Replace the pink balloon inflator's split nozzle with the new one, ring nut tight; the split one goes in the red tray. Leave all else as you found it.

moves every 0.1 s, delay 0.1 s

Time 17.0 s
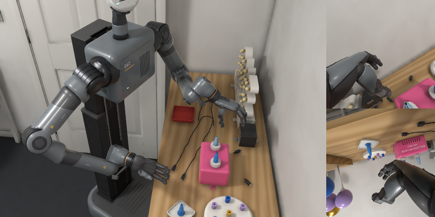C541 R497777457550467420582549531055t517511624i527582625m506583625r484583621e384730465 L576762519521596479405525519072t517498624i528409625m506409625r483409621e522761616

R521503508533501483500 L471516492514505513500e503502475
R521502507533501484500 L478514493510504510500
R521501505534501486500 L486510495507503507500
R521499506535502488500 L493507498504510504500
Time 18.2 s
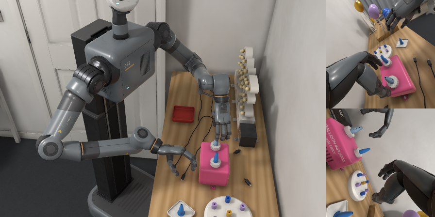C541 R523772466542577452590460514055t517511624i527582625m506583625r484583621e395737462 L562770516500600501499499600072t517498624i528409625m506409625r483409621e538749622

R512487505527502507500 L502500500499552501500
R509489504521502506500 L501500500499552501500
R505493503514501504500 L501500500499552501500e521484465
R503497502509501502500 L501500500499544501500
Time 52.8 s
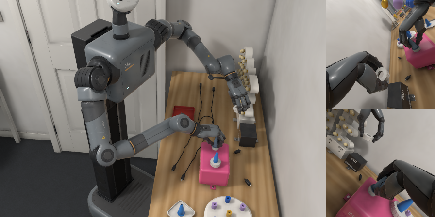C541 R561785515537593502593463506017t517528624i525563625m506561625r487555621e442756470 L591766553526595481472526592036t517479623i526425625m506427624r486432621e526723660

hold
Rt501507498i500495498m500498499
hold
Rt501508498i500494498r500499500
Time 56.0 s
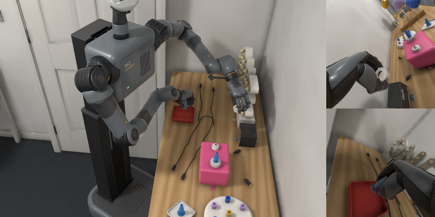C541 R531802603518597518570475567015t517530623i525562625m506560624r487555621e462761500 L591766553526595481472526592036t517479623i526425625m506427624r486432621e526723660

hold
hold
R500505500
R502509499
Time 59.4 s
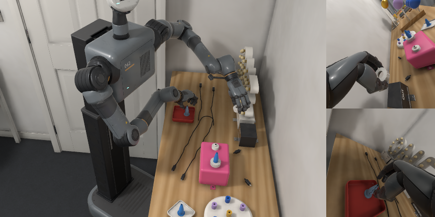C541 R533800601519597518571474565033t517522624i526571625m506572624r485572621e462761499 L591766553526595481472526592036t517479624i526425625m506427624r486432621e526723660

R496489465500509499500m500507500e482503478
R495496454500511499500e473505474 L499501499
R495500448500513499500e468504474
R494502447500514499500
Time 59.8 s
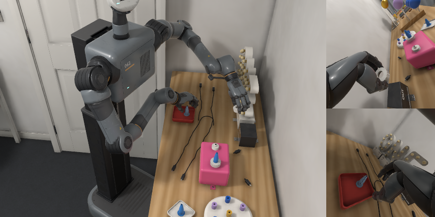C541 R532795584523596515579473554047t517515624i526579625m506579624r485579621e455761490 L591766553526595481472526592036t517479624i526425625m506427624r486432621e526723660

R495503447499514499500
R495503448499513499500
R495503447500513499500
R495502447500514499500e466492481
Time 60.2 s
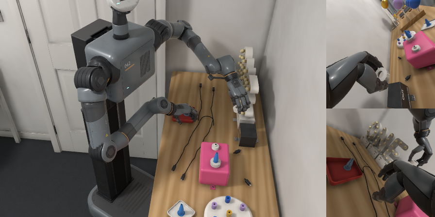C541 R530795561527596510588471537048t517515624i526579625m506579624r485579621e439761480 L591766553526595481472526592036t517479624i526425625m506427624r486432621e526723660

R494502447499514499500e468490483
R495502447499514499500e468490485
R495503447500514498500e469489487
R495502447500514498500
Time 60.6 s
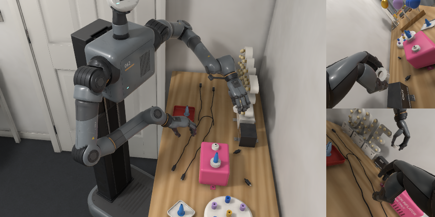C541 R527795537530595504594470518048t517515624i526579625m506579624r485579621e424757472 L591766553526595481472526592036t517479624i526425625m506427624r486432621e526723660

R495502447500513499500
R495502447499513499500
R495502448499514499500
R495502448500514499500e480488494
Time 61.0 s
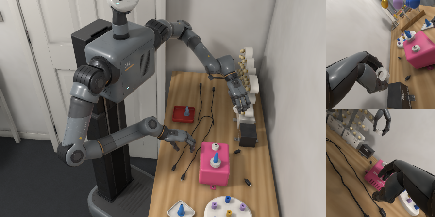C541 R525795513532595498595468499048t517515624i526579625m506579624r485579621e412752468 L591766553526595481472526592036t517479624i526425625m506427624r486432621e526723660

R496502448500514499500e483487493
R496502447499514498500e485488495
R495502446499514498500
R495502447500514499500
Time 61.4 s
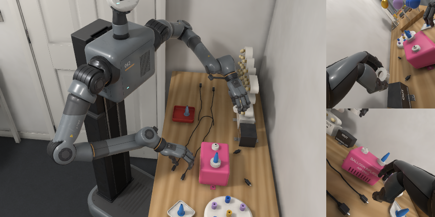C541 R523796490533594491592466479048t517515624i526579625m506579624r485579621e404746465 L591766553526595481472526592036t517479624i526425625m506427624r486432621e526723660

R495502447500514499500
R495501447499514499500e493492496
R495501448499514499500e496493495
R496501449500513499500e497495497
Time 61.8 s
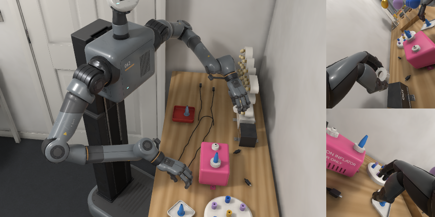C541 R521796466532593484585464460048t517515624i526579625m506579624r485579621e399742464 L591766553526595481472526592036t517479624i526425625m506427624r486432621e526723660

R496502452500512499500e499497498
R497502464499510499500e500498498
R498501477499506499500
R499500489499503499500
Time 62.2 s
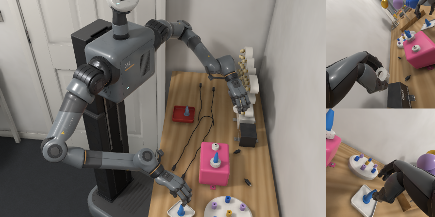C541 R519796448530593479577463447048t517515624i526579625m506579624r485579621e398741462 L591766553526595481472526593036t517479624i526425625m506427624r486432621e526723660

R500501497500501500500
hold
hold
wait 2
R500501501
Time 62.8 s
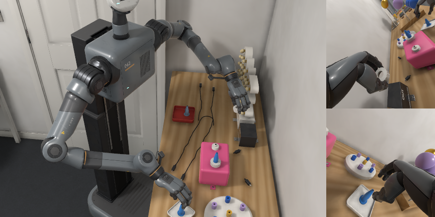C541 R519796446530593479576463446048t517515624i526579625m506579624r485579621e398740462 L591766553526595481472526592036t517479624i526425625m506427624r486432621e526723660

R500500501
hold
hold
hold
R500506500t500504500i500495500m500495500r500495500
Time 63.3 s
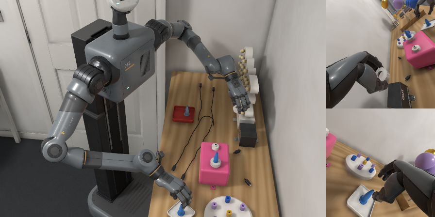C541 R519796446530593479576463446048t517515624i526579625m506579624r485579621e398740462 L591766553526595481472526592036t517479624i526425625m506427624r486432621e526723660

R500512500
R500520499t500502500i500499500m500501500
R500526498t500506500i500498500m500501500
R500528499500501500500t500501500m500499500
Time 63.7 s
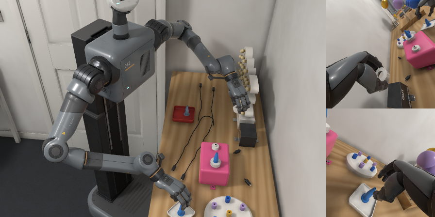C541 R519800446530593479576463446041t517518624i526575625m506575624r485575621e399743464 L591766553526595481472526592036t517479624i526425625m506427624r486432621e526723660

R500526500t500502500i500497500m500498500e505510508
R500521500t500505499i500495499m500496500
R500517499t500499500i500499500m500499500
R500512500i500501500
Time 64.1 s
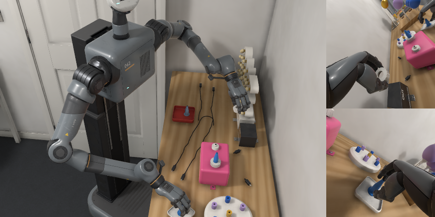C541 R519811446530593478575463446037t517521624i526573625m506575624r485575621e401748468 L591766553526595481472526592036t517479624i526425625m506427624r486432621e526723660

R499508500
hold
hold
hold
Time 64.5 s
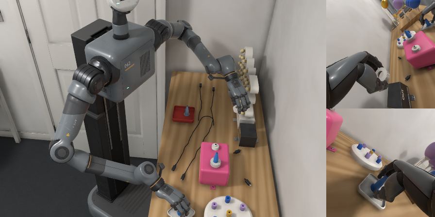C541 R519814446530593478575463445038t517520624i526574625m506574624r485575621e402749470 L591766553526595481472526592036t517479624i526425625m506427624r486432621e526723660

Rt500505500i500495500m500495500r500495500
hold
Ri500495500r500495500
Rt500504500i500495500m500495500r500495500
Rt500504500i500495500m500495500r500495500
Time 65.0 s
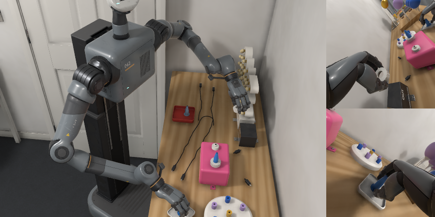C541 R519814446530593478575463445029t517524624i526569625m506570624r485570621e402749470 L591766553526595481472526592036t517479624i526425625m506427624r486432621e526723660

Rt500504500i500495500r500495500
Rt500504500i500495500m500495500r500495500
Rt500504500i500495500m500495500r500495500
Rt500499500i500499500r500495500
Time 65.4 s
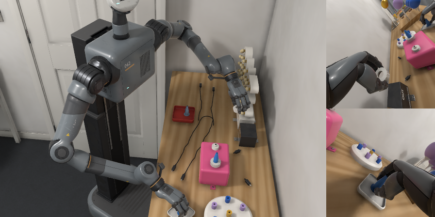C541 R519814446530593478575463445020t517528624i525564625m506564624r486564621e402749470 L591766553526595481472526592036t517479624i526425625m506427624r486432621e526723660

Rt500499500m500495500r500495500
Rm500495500r500495500
Rm500495500r500495500
Rt500503500i500498500m500500499
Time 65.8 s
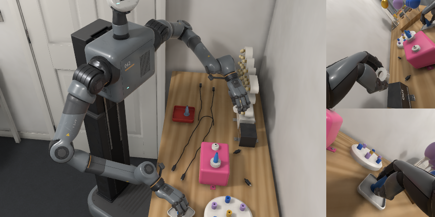C541 R519814446530593478575463445018t517527624i525564625m506559625r486558621e402749470 L591766553526595481472526592036t517479624i526425625m506427624r486432621e526723660

Rt500507498i500496499m500500499
hold
Rt501507499
Rt501507499i500496499m500498500
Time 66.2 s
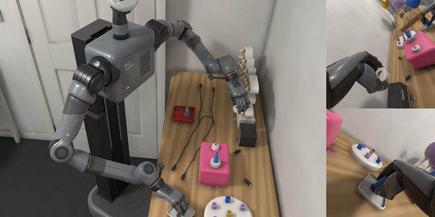C541 R519814446530593478575463445015t516529623i525562625m506559624r487555621e402749470 L591766553526595481472526592036t517479624i526425625m506427624r486432621e526723660

hold
Rt501508498i500494498m500497499r500499500
hold
hold
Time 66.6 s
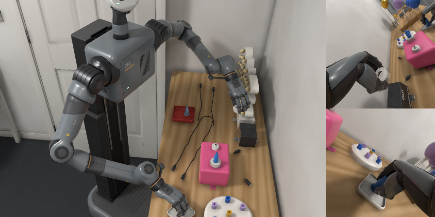C541 R519814446530593478575463445015t516529624i525563625m506558625r487555621e402749470 L591766553526595481472526592036t517479624i526425625m506427624r486432621e526723660

R500498500
R501494500
R501485502
R503476505500498500500
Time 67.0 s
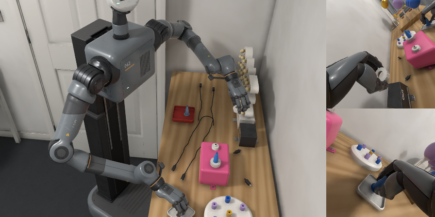C541 R519813446530593478575463445014t516529624i525562624m506558624r487554621e402749469 L591766553526595481472526592036t517479624i526425625m506427624r486432621e526723660

R508470513500496500500
R514468522500494500500e504490486
R518470530500491500500e509492485
R521471535500490500500e513495487
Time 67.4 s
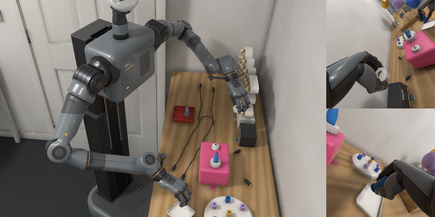C541 R523800452531593480578463450014t516529624i525562624m506558624r487554621e401745465 L591766553526595481472526592036t517479624i526425625m506427624r486432621e526723660

R523471537500489500500e517498489
R523471537500489500500e520499490
R522472538500489500500e522500490
R522471538500489500500e525500491
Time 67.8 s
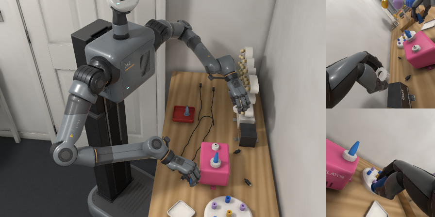C541 R532787467534593485585463463014t516529624i525562624m506558624r487554621e408743460 L591766553526595481472526592036t517479624i526425625m506427624r486432621e526723660

R523471537500490500500e528501492
R523472537500490500500e531501493
R522475536501489500500e532501494
R521478535501489500500e532501496
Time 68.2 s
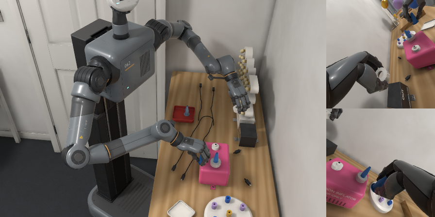C541 R542774484536593490590463477014t516529624i525562624m506558624r487554621e421744456 L591766553526595481472526592036t517479624i526425625m506427624r486432621e526723660

R521488535500490500500e531503501
R520500534500491499500e529505505
R518511532500491499500
R517517529501491500500t503509498
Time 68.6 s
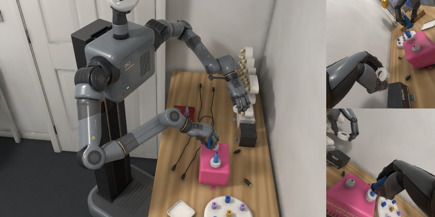C541 R551769500537593496592463491014t516529624i525562624m506558624r487554621e435745456 L591766553526595481472526593036t517479624i526425625m506427624r486432621e526723660

R516519527501492500500t503510498i499494499m500497499
R515519525500493500500t503511497
R511515519500495500500t502511497
R506509512500496500500t501511497i499493498
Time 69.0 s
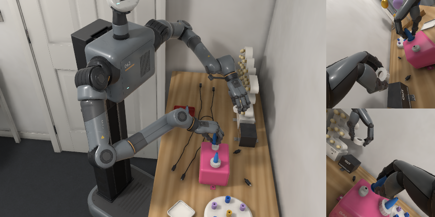C541 R559776512537593501593463502014t518530624i525562625m506557624r487554621e443749461 L591766553526595481472526592036t517479624i526425625m506427624r486432621e526723660

R503504505t501509498m500498499
R501502501t500507498i499494498
hold
hold
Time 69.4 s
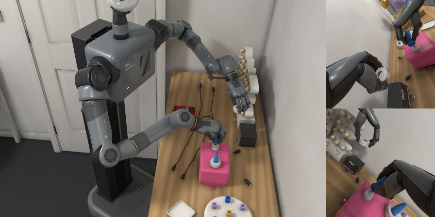C541 R561779515537593502593463506014t517530624i525562625m506557624r487554621e446750463 L591766553526595481472526592036t517479624i526425625m506427624r486432621e526723660

R500503500501500501500t501508498m500499500
R500505499502500503500
R501508499502500504500
R501509499502500505500
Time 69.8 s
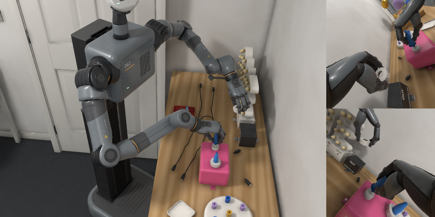C541 R561780515535594503593465505014t517529624i525562625m506558624r487554621e446750463 L591766553526595481472526592036t517479624i526425625m506427624r486432621e526723660

R500510500501500504500
R500509500500500502500
R500509500500500501500e501499499
R500509500
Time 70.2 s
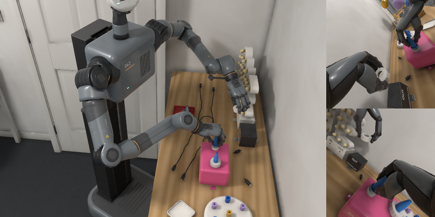C541 R561783515530595505595470504014t517529624i525562625m506558624r487554621e447749463 L591766553526595481472526592036t517479624i526425625m506427624r486432621e526723660

R500508499
R499506500
hold
R500503500t502508498m500498499
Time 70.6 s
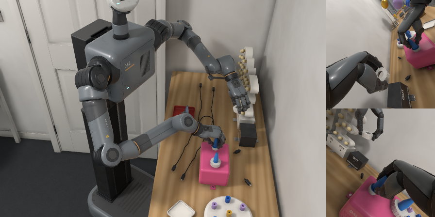C541 R561786515530595505595470505014t517530623i525562625m506558625r487554621e447749463 L591766553526595481472526592036t517479624i526425625m506427624r486432621e526723660

Rt502509498i499493498m500497499 Lm500507497
Rt502510498i499492498
Rt501507498i500494498m500498499
Rt500502500i500498500m500499500
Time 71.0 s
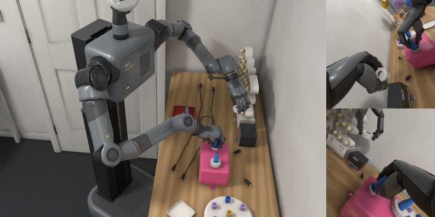C541 R561786515530595505595470505013t517531623i525563625m506557625r487554621e447750463 L591766553526595481472526592036t517479624i526425625m506428624r486432621e526723660

R500502499t500499500i500501500m500501500r500501500 Lt503477494i499516496m500507498
Rt500498500i500501500r500502500 Lt503476494
Rt500498500i500502500m500502500r500503500
Rt500497500i500502500m500503500r500503500
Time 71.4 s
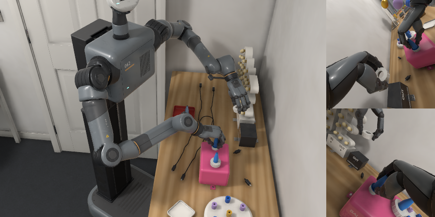C541 R561786515530595505595470505016t517529623i525564625m506559625r487555621e447750463 L591766553526595481472526592036t517479624i526426625m506428623r486432621e526723660

Rt500494500i501505500m500508500r499507500
Rt500490500i501509499m500513499r498517500
Rt500493500m500512500
Rr499512500
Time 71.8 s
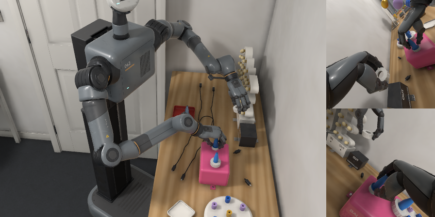C541 R561786515530595505595470504028t517523623i526569625m506566625r486562621e447750463 L591766553526595481472526592036t517479624i526426625m506428623r486432621e526723660

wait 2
Rm500501500
hold
R500500500
hold
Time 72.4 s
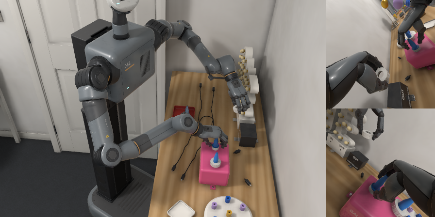C541 R561786515530595505595470504038t517519623i526574624m506574625r485574621e447750463 L591766553526595481472526592036t517479624i526426625m506428623r486432621e526723660

hold
hold
R500500500
R500495500
R500489500
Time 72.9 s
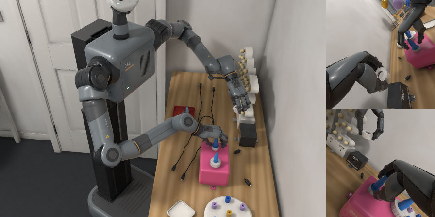C541 R561786515530595505595470504039t517519623i526574624m506574625r485574621e447749463 L591766553526595481472526592036t517479624i526426625m506428623r486432621e526723660

R500479500
R500471500
R498468498
R496469494500501500500t500497500i500503500m500503500r500503500e504486487 L499501499
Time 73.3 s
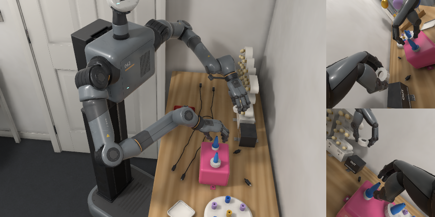C541 R561775515530595505595470505039t517519623i526574624m506574625r485574621e449747461 L591766553526595481472526592036t517479624i526426625m506428623r486432621e526723660

R489477485499502500500t500491500i501508500m500509500r499509500 L495501494501497501500
R481486475498502500500t500486500i501513500m500514500r499514500 L490501488501492503500
R474494466497503500500t500484500i501515500m500515500r499515500 L483502478501485505500
R470498461496504499500 L476502468502479507500
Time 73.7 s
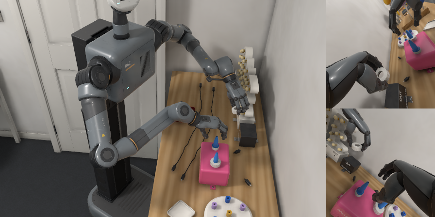C541 R555766507530595502595470503058t517510624i527584625m506585625r484585621e445742454 L589767550524596484463524590036t517479624i526426625m506428623r486432621e525728658

R469500459496504499500 L473502463502475509500
R470501459497504499500e457478486 L472501461502474509500
R471501459497504500500e458475488 L472502462502474509500
R470501460496503500500e458473491 L472503463502474509500
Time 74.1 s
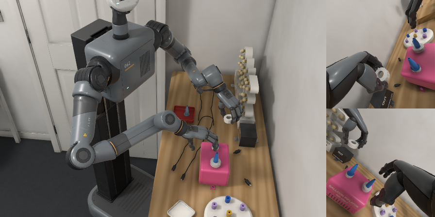C541 R541765489532595495595468498075t516501623i528592624m506592625r483592621e426735448 L576768534515599494430515570036t517479624i526426625m506428623r486432621e525748640

R470501462496503500500e459472494 L473503464502474509500
R473500464497504500500e464472497 L475503467502475508500
R480500473498503499500e474477500 L480506475502477506500
R487501483498502499500 L487509484501481505500
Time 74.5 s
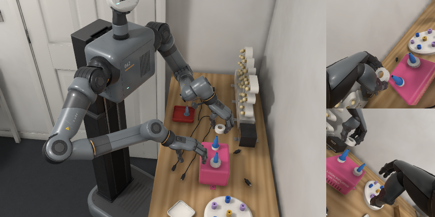C541 R529765472531594489595468495075t516501623i528592624m506592625r483592621e409723446 L564769519503600499408503538036t517479624i526426625m506428623r486432621e526759613

R494501492 L494510494500487503500
R499501499 L499508499500493501500
Lt503475493i499517496
hold
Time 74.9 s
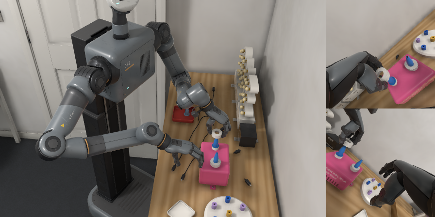C541 R527765470532594487594467494075t516501623i528592624m506592625r483592621e404719446 L562772516499600500402500522036t517479624i526426625m506428623r486432621e524761603

L500501500500500500500
hold
L500502501500499500500
L500505501500496500500
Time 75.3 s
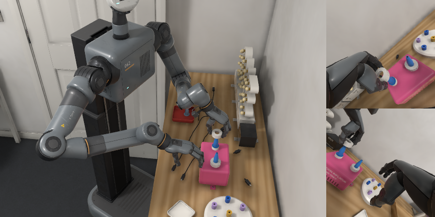C541 R527765470532594487594467494075t516501623i528592624m506592625r483592621e404719446 L562772516500600500402500521036t516479623i526426625m506428623r486432621e524761603

L500508500500492500500
L500514500500486500500
L500520500501481499500
L500522499501478499500
